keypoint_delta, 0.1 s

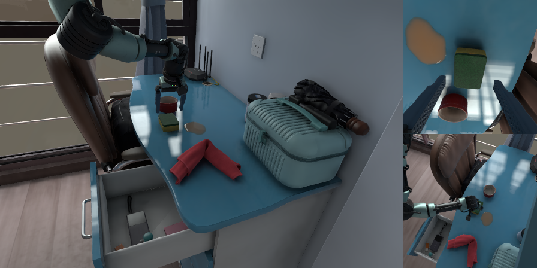R -97 400 827, -12 95 30, -93 0 -36, 80. Camera 1240, 3 52 85, 100 -6 0

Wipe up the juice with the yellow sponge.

R499508502501500500500500501
